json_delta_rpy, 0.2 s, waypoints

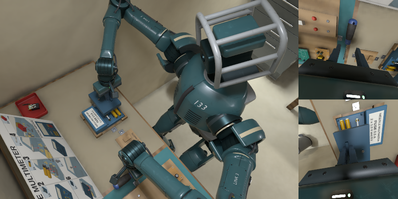R 368 -217 106, 0 0 -100, 96 27 0, 8. L 395 124 103, 0 0 -100, 22 -98 0, 45. Base. Camera 496 311 970, -29 -44 -85, -91 41 10

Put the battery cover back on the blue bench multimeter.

{"right": {"position": {"x": -8.8, "y": 30.6, "z": -8.0}, "rotation": {"roll": 0.3, "pitch": 0.4, "yaw": 0.0}, "grip": 0.00}, "left": {"position": {"x": 0.2, "y": 0.0, "z": 0.0}}, "base": {"forward": -0.1, "left": 0.0, "turn_left": 0.0}}
